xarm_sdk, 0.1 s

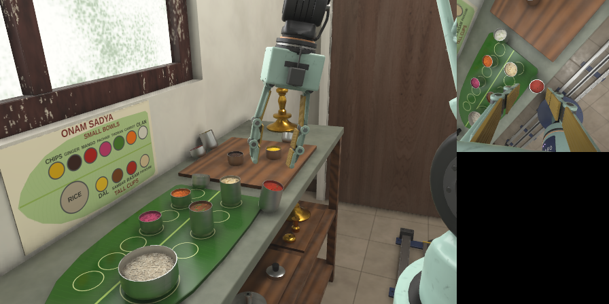R 433 -310 147, 15 18 -97, -84 -49 -22, 74. Base. Camera 147 457 456, 44 -83 -34, -89 -45 -5
arm.set_servo_cartesian([432.6, -309.6, 147.1, -167.2, 4.1, -58.6])
arm.set_gripper_position(357)
base.move(0.0, 0.0, 0.0)

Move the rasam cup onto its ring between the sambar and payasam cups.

arm.set_servo_cartesian([426.2, -318.2, 136.1, -168.1, 3.9, -58.6])
base.move(0.0, 0.1, 0.0)
